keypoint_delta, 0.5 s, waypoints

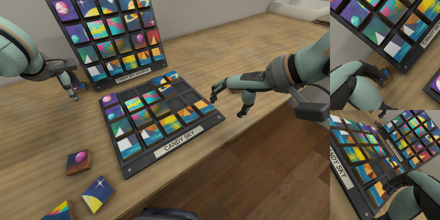R 156 248 203, 0 100 0, -72 0 70, 61, tips 13 2 105, 18 76 105, 3 76 106. L -293 259 288, 1 100 0, 40 -1 -92, 61, tips 12 -2 105, 18 -76 105, 3 -76 105. Base. Head 4 32. Camera 333, -2 79 61, 100 2 0

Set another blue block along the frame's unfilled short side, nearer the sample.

R500500501504501496497501503t500500500i500500500m500499500 L440521578498500495497500504t500499500i500500500m500500500 B500500500 E500500
